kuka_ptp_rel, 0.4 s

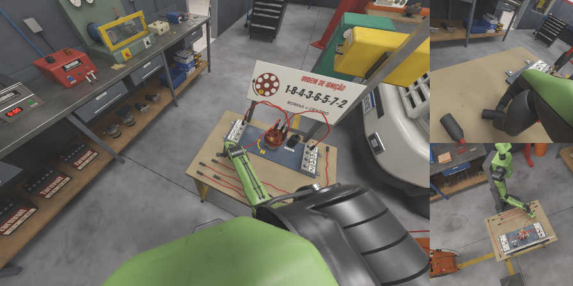R joints 4 7 82 -48 27, 518 -218 26, 6 15 -99, 93 -37 0, 2, tips 14 34 124, 18 58 126, 6 44 70, -10 40 61. Torso joints 876. Base. Head -18 56. Camera 118 -22 799, 53 -17 -83, -31 -95 0

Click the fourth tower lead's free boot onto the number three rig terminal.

PTP_REL {A1 -1.03, A2 0.29, A3 2.85, A4 -0.32, A5 -0.24}
GRIP(0.0)
SET_thumb({thumb_x 0.6, thumb_y -8.5, thumb_z 3.8})
SET_index({index_x -1.6, index_y 8.0, index_z 4.4})
SET_middle({middle_x 0.0, middle_y 0.1, middle_z -3.8})
SET_ring({ring_x 0.0, ring_y 1.0, ring_z -2.8})
